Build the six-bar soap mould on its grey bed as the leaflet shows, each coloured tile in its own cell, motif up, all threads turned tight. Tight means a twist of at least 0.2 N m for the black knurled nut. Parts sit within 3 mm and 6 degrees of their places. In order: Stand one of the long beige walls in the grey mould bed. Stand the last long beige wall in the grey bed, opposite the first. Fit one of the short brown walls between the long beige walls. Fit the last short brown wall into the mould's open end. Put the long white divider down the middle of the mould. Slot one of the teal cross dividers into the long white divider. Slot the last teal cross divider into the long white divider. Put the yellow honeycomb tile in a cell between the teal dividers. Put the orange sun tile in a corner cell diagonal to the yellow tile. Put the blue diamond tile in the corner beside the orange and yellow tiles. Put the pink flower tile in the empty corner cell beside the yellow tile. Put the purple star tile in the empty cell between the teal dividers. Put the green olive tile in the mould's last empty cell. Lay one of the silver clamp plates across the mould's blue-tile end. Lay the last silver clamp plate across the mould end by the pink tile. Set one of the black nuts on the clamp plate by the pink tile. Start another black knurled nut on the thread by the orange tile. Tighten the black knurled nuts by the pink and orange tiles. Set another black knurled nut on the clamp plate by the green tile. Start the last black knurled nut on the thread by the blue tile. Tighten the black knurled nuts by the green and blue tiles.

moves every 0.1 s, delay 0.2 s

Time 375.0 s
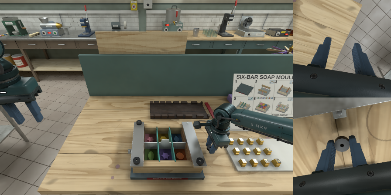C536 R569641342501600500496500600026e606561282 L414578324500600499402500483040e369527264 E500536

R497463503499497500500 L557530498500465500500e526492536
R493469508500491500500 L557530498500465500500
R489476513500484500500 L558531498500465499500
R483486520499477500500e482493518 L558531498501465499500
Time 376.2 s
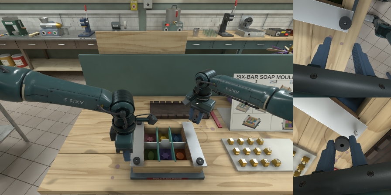C536 R551619364500600500424500565026e586552299 L482614319500600499505499400040e414530305 E500536

R497507504500496500500 L503501500500498499500
R500504501500499500500
L500500500
hold
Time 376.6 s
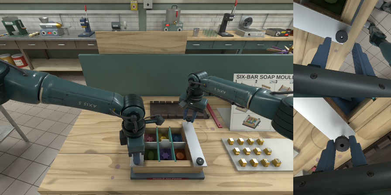C536 R548623368501600500415501552026e580554302 L488617319500600499515499401040e419532307 E500536

hold
R500500501 L499504500
R500501501500500501500 L499509501
R500503501 L500514501
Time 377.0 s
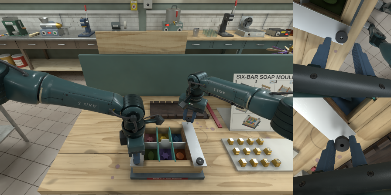C536 R548623368501600500415501552026e580554302 L488617319501600499515499401040e419532307 E500536

R500505500 L500517501501500501500
R500506500499500500500 L500517500
R500506500 L500514500
R500506500 L500510500
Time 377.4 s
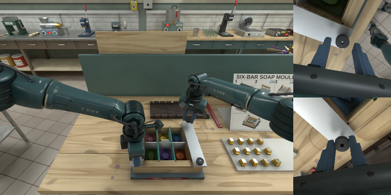C536 R548625368500600500415500552026e579555302 L487623320500600500515500401040e420535307 E500536

R500506500 L500507500
R500505500
R500503500 L500501500
hold
